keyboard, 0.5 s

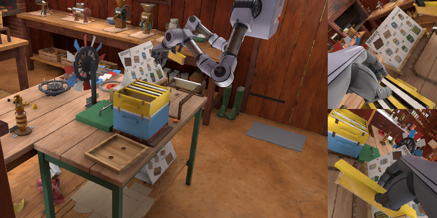R 135 613 2077, -9 99 -6, -84 -11 -53, 12, tips 15 33 124, 22 61 125, 5 60 125, -12 43 56, -28 40 51. L 25 554 1636, -5 100 8, 54 10 -83, 23, tips 15 -28 125, 22 -66 125, 5 -65 125, -11 -40 66, -27 -38 60. Base. Camera 962, 4 46 89, 100 -8 0

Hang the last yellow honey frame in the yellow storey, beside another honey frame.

R> x12 B 1 13 1.3
